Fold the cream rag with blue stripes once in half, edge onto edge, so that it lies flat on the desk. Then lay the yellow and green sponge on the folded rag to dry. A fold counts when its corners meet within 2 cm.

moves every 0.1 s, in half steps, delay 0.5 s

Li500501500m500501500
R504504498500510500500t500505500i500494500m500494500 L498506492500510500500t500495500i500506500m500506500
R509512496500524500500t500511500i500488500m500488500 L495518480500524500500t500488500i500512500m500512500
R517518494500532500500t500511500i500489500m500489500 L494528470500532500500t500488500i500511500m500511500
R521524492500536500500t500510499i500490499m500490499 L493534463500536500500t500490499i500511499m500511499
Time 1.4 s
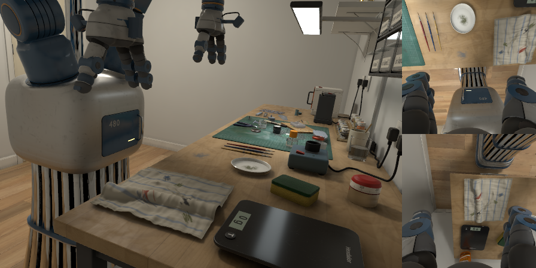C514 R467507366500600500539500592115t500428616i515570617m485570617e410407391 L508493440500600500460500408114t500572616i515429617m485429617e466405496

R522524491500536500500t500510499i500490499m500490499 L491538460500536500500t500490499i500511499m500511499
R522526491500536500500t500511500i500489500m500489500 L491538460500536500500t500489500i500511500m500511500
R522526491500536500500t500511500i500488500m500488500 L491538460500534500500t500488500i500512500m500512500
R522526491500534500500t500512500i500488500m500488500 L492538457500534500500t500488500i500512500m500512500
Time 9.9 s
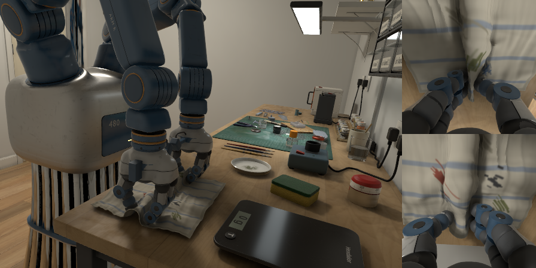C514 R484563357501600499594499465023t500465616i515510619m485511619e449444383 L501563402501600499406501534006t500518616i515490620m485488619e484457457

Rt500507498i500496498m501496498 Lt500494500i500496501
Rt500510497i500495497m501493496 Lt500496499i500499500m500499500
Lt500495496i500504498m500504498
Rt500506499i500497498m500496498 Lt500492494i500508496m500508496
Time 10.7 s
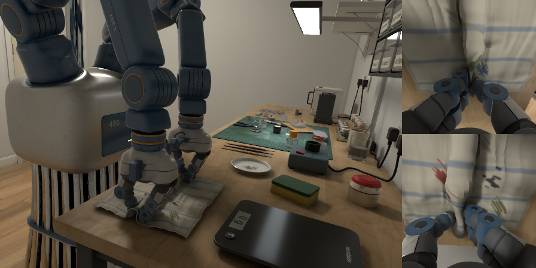C514 R484563358501600499594499465008t500471614i515499615m485503617e450444383 L500563402501600500406500535000t500509617i515492619m485492620e484457457

Rt500507497i500495496m500494496
R500498500t500507497
hold
Rm500496497
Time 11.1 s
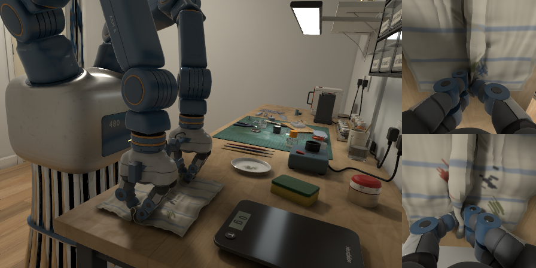C514 R484564358500600499594499465000t500476613i515497613m485499615e450445383 L500563402501600500406501535000t500509616i515494619m485493619e484457457

hold
hold
hold
R505482497t500505498 L499492503
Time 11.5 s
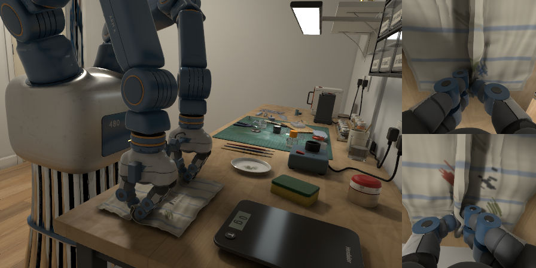C514 R483564358500600499594499465000t500479612i515497613m484496613e450445383 L500563402501600500406501535000t500509616i516495618m484493619e484457457

R509462496 L501472502
R514442493 L508446498
R520430490 L512430496501500502500
R530428488 L521428494
R536434487 L531434491
R539442485 L537444489
R537452484503502501500t500505498 L536454487
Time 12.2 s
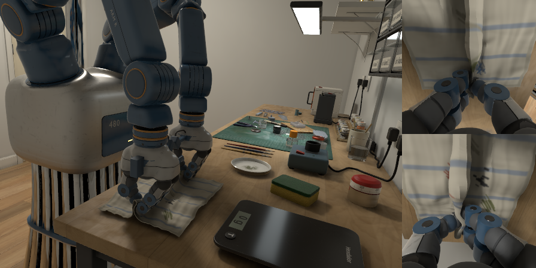C514 R485560357500600499594499465000t500480612i515497613m484496613e449442383 L500561402501600500406500535000t500509616i516495618m484493619e484455458

R528466488 L529470490498502501500
R519480493500500500500 L519482493
R510490497 L510490497500500500500
hold
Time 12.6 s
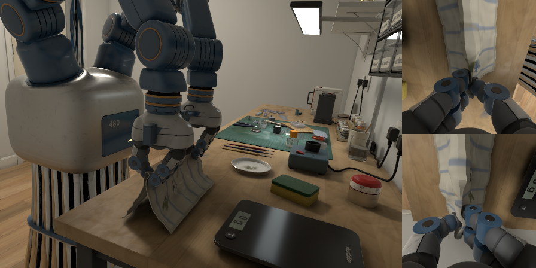C514 R491545355500600499594499465000t500480612i515497613m484496613e447435386 L505546400500600501406500535000t500509616i516495618m484493619e484449461

hold
hold
hold
hold
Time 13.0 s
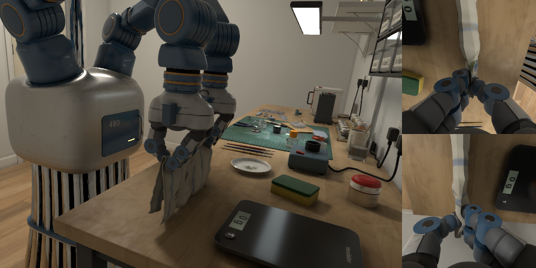C514 R497537352500600500594500465000t500480613i516497614m484496613e447435387 L512538398499600500407499536000t500509616i516495618m484493619e485449462

hold
hold
hold
hold
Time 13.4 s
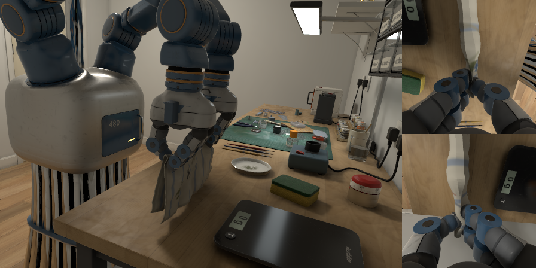C514 R498537352500600500594500465000t500480613i516497614m484496613e447435387 L512538398499600500406499535000t500509616i516495618m484493619e485449462

hold
R488514504496500493500 L487514504498500492500
R477532507495500485500 L475530508495500485500
R463540511494500483500 L462538514494500483500
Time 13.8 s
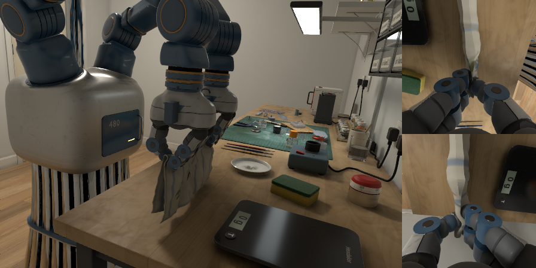C514 R498537352500600500594500465000t500480613i516497614m484496613e447435387 L512538398499600500406499535000t500509616i516495618m484493619e485449462

R456544515494500483500 L454540516494500483500
R452544519494500483500 L452540519494500483500
R448542521494500483500 L449540519494500483500
R447538519494500483500 L447538519493500481500
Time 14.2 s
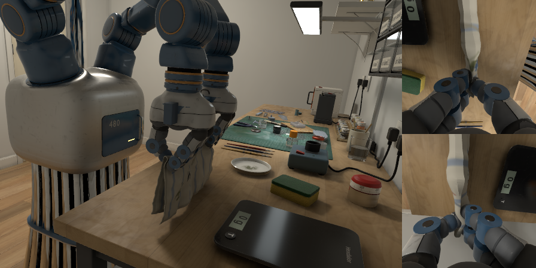C514 R497538352502600499594498465000t500480613i516497614m484496613e447434387 L511539398501600500406502535000t500509616i516495618m484493619e484448461

R444538519494500483500 L445536520493500481500e418484451
R444536519494500483500 L444534521494500483500e399494445
R445532520494500483500 L444534521494500483500
R453526517494500483500 L453526517494500483500
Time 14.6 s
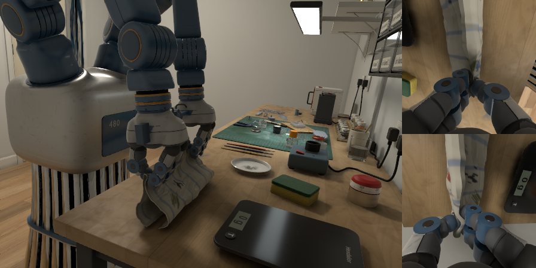C514 R488548356515599494592484465000t500480613i516497614m484496613e442432384 L502548401515599495408515535000t500509616i516495618m484493619e478442458

R460520513494500483500 L462518514494498483500
R472514512494500483500 L474514511494498483500
R483510506492500484500 L483510506494500483500
R492504502495500489500 L490504503
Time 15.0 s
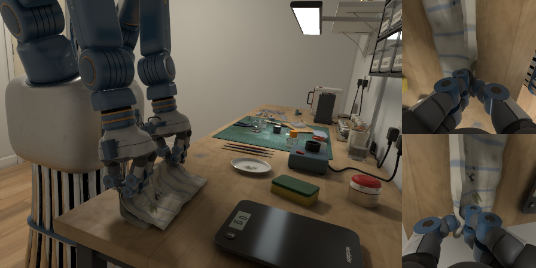C514 R476556360528596490589470466000t500480613i516497614m484496613e436432378 L490557406528596490411530534000t500509616i516495618m484493619e459438448

L496500502498500496500
hold
L501500502
R498500501
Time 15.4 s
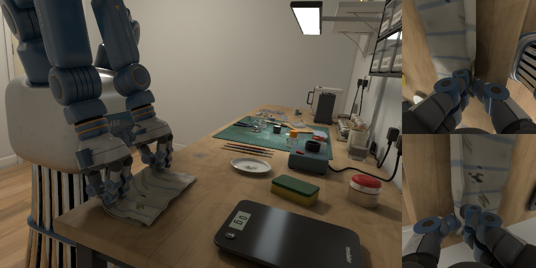C514 R467561363540591485585457468000t500480613i516497614m484496613e430436371 L481562409540591485415542531000t500509616i517495618m484493619e429444437

Ri500495496 Lt500490494i499507496
Rt500500499i500504502m501505503 Lt500503500i499495502m501497501
Rt500490503i500522506m501523507 Lt500523504i499475505m501476504
Rt500483503i499536504m501537504 Lt500542500i498455500m501457499
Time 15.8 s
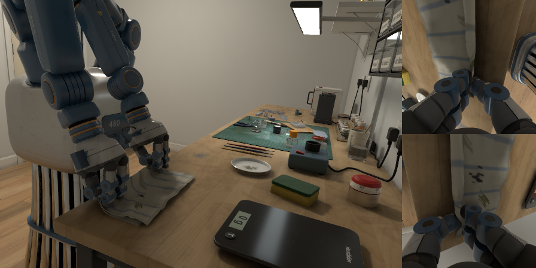C514 R466562364544588483582453469000t500480613i516497614m484496613e429438370 L480562409544588483417547530000t500509616i517495618m484493619e419448436

Rt500484503 Lt500540499i499460498m501458497
Rt500487502 Lt500537497
R498504501t500488502i500514499 Lt500533496i500486496m500484496
Rt500487502m500508499 Lt500533496i500489497m500491498
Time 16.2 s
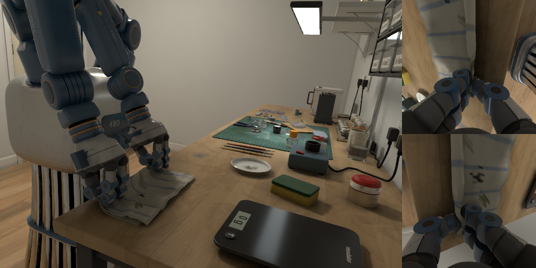C514 R466562364544588483582453469000t500480612i516498614m484497614e429438370 L480562409544588483417547531000t500509616i517495618m484493619e419448436

Rt500486503m500505500 Lt500533495
Rt500485503i500503500m500503500 Lt500532495i500495499
Rt500484503 Lt500532495
Rt500483503 Lt500531495
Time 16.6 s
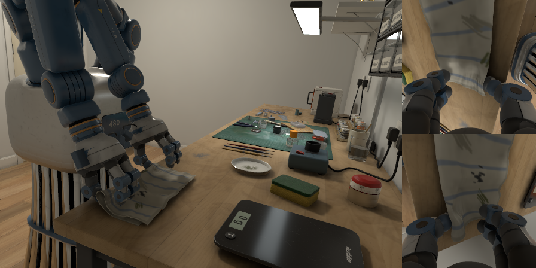C514 R467561364544588483582452469034t500471614i515527618m485527618e429437370 L481560409544588483417548530053t500533615i515458620m485456619e420447436

Rt500483503 Lt500531495
Rt500482502 Lt500531494
Rt500481502 Lt500533493
Rt500480502 Lt500533493
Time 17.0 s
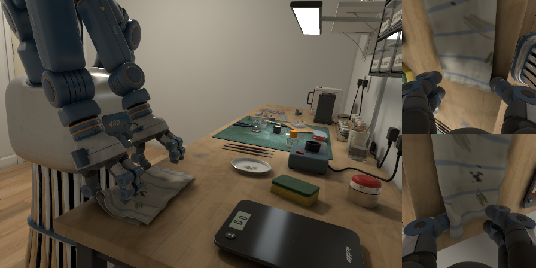C514 R467561364544588483582452469043t500469614i515535617m485535617e429437370 L481559409544588483417547530074t500545613i515449617m485448618e421446437

Rt500480502
Rt500480502
Rt500479502 Lt500529492
hold
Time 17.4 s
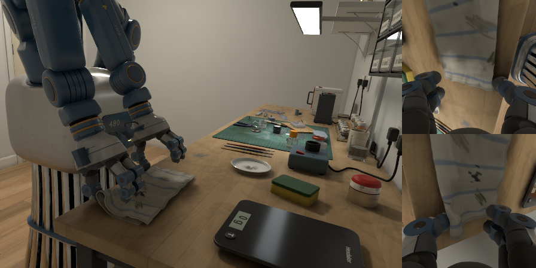C514 R467560364545588483582452469045t500467615i515535617m485535617e429437370 L482559409543589483417547530078t500549613i515448617m485448618e423445437

Rt500478502
hold
R492512502t500478501 L487528504
Rt500478501
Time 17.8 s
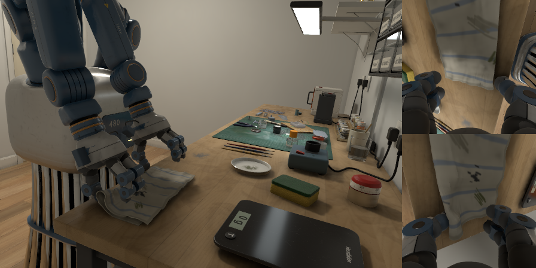C514 R467560364545588483582452469047t500466615i515535617m485535617e429437370 L482558409543589483417546530081t500552615i515448617m485448617e424444438

R490510503t500478501 L488526504t500528492
R490508503 L487522504
R491504504t500479500 L485518505
R485494505t500481500 L481506507
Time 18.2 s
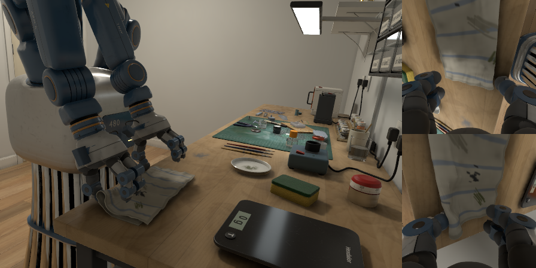C514 R467560363545588483582452469048t500465616i515535617m485535617e429437370 L482558409543589484417546531082t500552615i515448617m485448617e424444438

R479480508 L484484504t500503499
R474460511t500490500 L476452505t500484505
R474444511500498500500t500507500 L476438510499498498500t500480506
R485452505503498505500t500516499 L494436505493488504500t500484504
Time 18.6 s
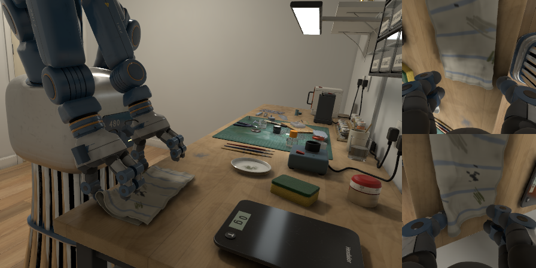C514 R467559364544588483582452469053t500460617i515536617m485535617e428436371 L481558409543589484416546531086t500557615i515448617m485448617e424443438

R496470497505500511500t500516499 L519442497486476507500
R505476493504500513500t500511499 L558458491482472509500
R508472489504500513500 L587474486482472509500
R511470486504500513500 L598488487482470509500
